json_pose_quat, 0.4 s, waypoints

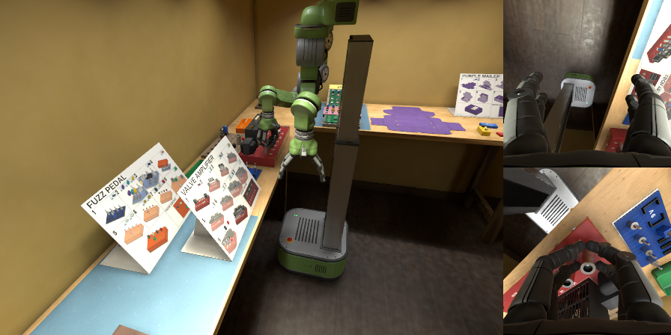R 263 198 123, 0 0 -100, 63 77 0, 0, tips 19 -9 146, 18 6 146, -18 20 146, -18 -18 146. L 44 574 203, 0 0 -100, 99 12 0, 126, tips 18 74 147, 18 -74 147, -18 -74 147, -18 74 147. Base. Camera -44 1382 722, 28 -81 -51, -95 -30 -4
{"right": {"position": [0.263, 0.198, 0.123], "rotation": [0.001, 0.336, 0.942, -0.001], "gripper": 0.000, "thumb": [0.019, -0.009, 0.146], "index": [0.018, 0.006, 0.146], "middle": [-0.018, 0.020, 0.146], "ring": [-0.018, -0.018, 0.146]}, "left": {"position": [0.044, 0.574, 0.203], "rotation": [0.000, 0.665, 0.747, 0.001], "gripper": 0.126, "thumb": [0.018, 0.074, 0.147], "index": [0.018, -0.074, 0.147], "middle": [-0.018, -0.074, 0.147], "ring": [-0.018, 0.074, 0.147]}, "base": [0.000, 0.000, 0.000]}

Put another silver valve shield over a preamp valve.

{"right": {"position": [0.262, 0.198, 0.124], "gripper": 0.033, "thumb": [0.019, -0.024, 0.146], "index": [0.018, 0.025, 0.146], "middle": [-0.018, 0.025, 0.146], "ring": [-0.018, -0.025, 0.146]}, "left": {"position": [0.045, 0.574, 0.203]}}
